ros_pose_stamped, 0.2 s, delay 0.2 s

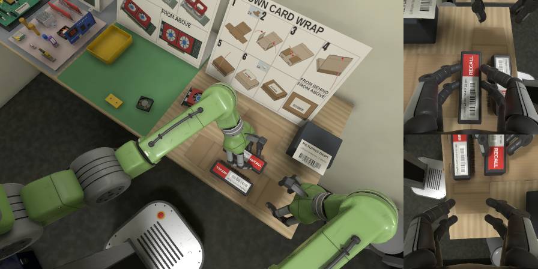R 508 -129 71, -7 30 -95, 97 23 0, 56, tips 18 -36 147, 18 36 146, -18 36 146, -18 -35 146. L 530 15 54, 13 -53 -84, -97 -24 0, 33, tips 18 25 146, 18 -25 146, -18 -27 147, -18 27 147. Base. Camera 297 -10 717, 24 25 -94, 76 -65 2
right_pose: {position: {x: 0.5085, y: -0.1294, z: 0.0711}, orientation: {x: -0.611, y: -0.776, z: -0.097, w: 0.124}}
right_gripper: {position: 0.0558}
right_thumb: {thumb_x: 0.0184, thumb_y: -0.0358, thumb_z: 0.1469}
right_index: {index_x: 0.0184, index_y: 0.0360, index_z: 0.1462}
right_middle: {middle_x: -0.0184, middle_y: 0.0358, middle_z: 0.1464}
right_ring: {ring_x: -0.0184, ring_y: -0.0352, ring_z: 0.1462}
left_pose: {position: {x: 0.5304, y: 0.0150, z: 0.0537}, orientation: {x: 0.755, y: -0.591, z: 0.223, w: 0.177}}
left_gripper: {position: 0.0332}
left_thumb: {thumb_x: 0.0184, thumb_y: 0.0245, thumb_z: 0.1463}
left_index: {index_x: 0.0184, index_y: -0.0247, index_z: 0.1463}
left_middle: {middle_x: -0.0184, middle_y: -0.0269, middle_z: 0.1468}
left_ring: {ring_x: -0.0184, ring_y: 0.0267, ring_z: 0.1467}
base: {forward: 0.0000, left: 0.0000, turn_left: 0.000}

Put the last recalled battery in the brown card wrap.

right_pose: {position: {x: 0.5085, y: -0.1293, z: 0.0711}, orientation: {x: -0.611, y: -0.776, z: -0.097, w: 0.124}}
right_gripper: {position: 0.0561}
right_thumb: {thumb_x: 0.0184, thumb_y: -0.0360, thumb_z: 0.1469}
right_index: {index_x: 0.0184, index_y: 0.0354, index_z: 0.1463}
right_middle: {middle_x: -0.0184, middle_y: 0.0361, middle_z: 0.1464}
right_ring: {ring_x: -0.0184, ring_y: -0.0355, ring_z: 0.1463}
left_pose: {position: {x: 0.5308, y: 0.0146, z: 0.0305}, orientation: {x: 0.755, y: -0.591, z: 0.223, w: 0.176}}
left_gripper: {position: 0.0421}
left_thumb: {thumb_x: 0.0184, thumb_y: 0.0305, thumb_z: 0.1468}
left_index: {index_x: 0.0184, index_y: -0.0307, index_z: 0.1468}
left_middle: {middle_x: -0.0184, middle_y: 0.0037, middle_z: 0.1333}
left_ring: {ring_x: -0.0184, ring_y: -0.0017, ring_z: 0.1342}
